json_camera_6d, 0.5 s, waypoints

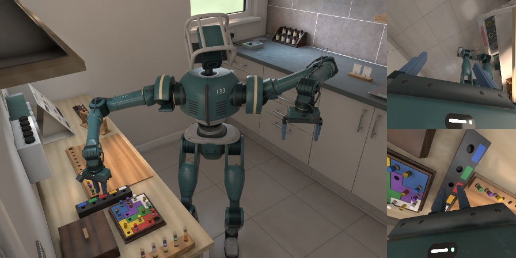R -413 277 1393, 4 86 51, -95 -13 29, 26. L 412 31 1204, 4 86 51, -99 -3 14, 110. Base. Camera 1013, -4 -86 -51
{"right": {"position": [-0.413, 0.277, 1.393], "rotation": [-0.312, 0.494, -0.812, -0.949, -0.126, 0.288], "gripper": 0.026}, "left": {"position": [0.412, 0.031, 1.204], "rotation": [-0.136, 0.510, -0.849, -0.990, -0.032, 0.139], "gripper": 0.110}, "base": [0.000, 0.000, 0.000]}

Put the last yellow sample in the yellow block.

{"right": {"position": [-0.516, 0.224, 1.497], "rotation": [-0.313, 0.497, -0.809, -0.949, -0.126, 0.289], "gripper": 0.026}, "left": {"position": [0.412, 0.031, 1.204], "rotation": [-0.136, 0.510, -0.849, -0.990, -0.032, 0.139], "gripper": 0.110}, "base": [0.000, 0.000, 0.000]}
